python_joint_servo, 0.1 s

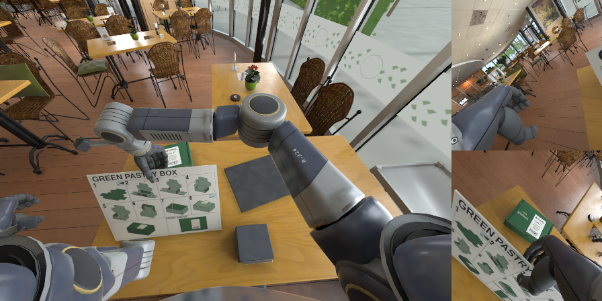R joints -27 93 -91 58 82 -87 74, 373 230 246, -41 -9 -91, 89 19 -42, 30, tips 15 22 124, 21 68 125, 4 67 125, -13 68 122, -27 69 110. L joints 44 18 44 116 34 -89 -44, 278 569 223, 31 22 -93, -76 -52 -38, 41, tips 15 -19 124, 21 -75 125, 4 -75 125, -13 -76 122, -28 -77 109. Torso joints 622. Base. Head -3 52. Camera 109 -1 697, 62 -3 -78, -5 -100 0
right.servo_j([-0.477, 1.631, -1.595, 1.016, 1.432, -1.521, 1.287])
right.gripper.move(0.030)
right.move_thumb(0.015, 0.022, 0.124)
right.move_index(0.021, 0.068, 0.125)
right.move_middle(0.004, 0.067, 0.125)
right.move_ring(-0.013, 0.068, 0.122)
right.move_little(-0.027, 0.069, 0.110)
left.servo_j([0.764, 0.305, 0.764, 2.033, 0.586, -1.560, -0.762])
left.gripper.move(0.041)
left.move_thumb(0.015, -0.019, 0.124)
left.move_index(0.021, -0.075, 0.125)
left.move_middle(0.004, -0.075, 0.125)
left.move_ring(-0.013, -0.076, 0.122)
left.move_little(-0.028, -0.077, 0.109)
torso.move(0.622)
base.move(0.000, 0.000, 0.000)
head.move(-0.051, 0.900)

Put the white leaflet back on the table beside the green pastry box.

right.servo_j([-0.477, 1.632, -1.594, 1.015, 1.433, -1.523, 1.285])
right.gripper.move(0.034)
right.move_thumb(0.015, 0.021, 0.124)
right.move_index(0.021, 0.072, 0.125)
right.move_middle(0.004, 0.072, 0.125)
right.move_ring(-0.013, 0.073, 0.122)
right.move_little(-0.027, 0.074, 0.110)
left.move_ring(-0.013, -0.075, 0.122)
left.move_little(-0.028, -0.078, 0.109)
head.move(-0.049, 0.899)
